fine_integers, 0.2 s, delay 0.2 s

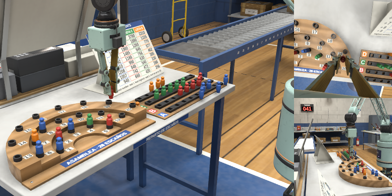R 664 439 966, -1 -2 -100, 0 -100 2, 20. Base. Camera -308 1374 1487, 59 -71 -39, -76 -64 0
66444,43947,96645,31245,6,-156,2037,0,0,0

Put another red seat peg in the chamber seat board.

69680,53730,96418,31421,9,15,1090,-1,8,2
